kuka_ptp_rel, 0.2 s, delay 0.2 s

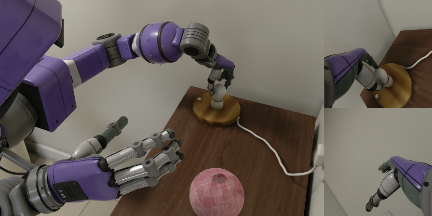R joints 92 21 -32 142 8 -69 118, 465 16 401, 39 91 16, 82 -42 39, 96, tips 15 -12 123, 21 106 124, 4 106 125, -13 107 122. L joints 34 81 20 101 51 -94 59, 452 573 91, 0 0 -100, -52 -85 0, 24, tips 14 -19 124, 15 -72 125, 6 -44 69, -10 -42 61. Torso joints 300. Camera 624 -293 730, -30 71 -64, 92 39 1

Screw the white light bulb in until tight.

L: GRIP(6.9)
L: SET_thumb({thumb_x -4.3, thumb_y -2.3, thumb_z 0.4})
L: SET_index({index_x 4.1, index_y 1.3, index_z 0.1})
